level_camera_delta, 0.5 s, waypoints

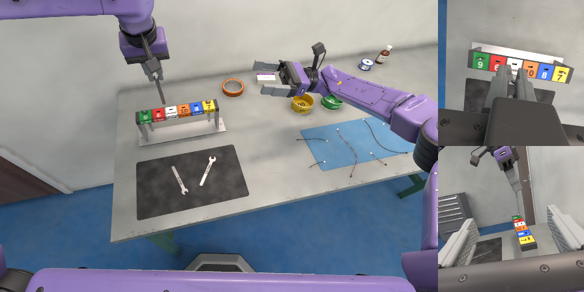R 119 374 478, -98 -16 -11, -11 0 99, 94. L -168 354 462, -6 96 26, 98 0 22, 15. Camera 600, 0 83 55, 100 0 0

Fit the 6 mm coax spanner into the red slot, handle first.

R501500500 L477522494500500500485
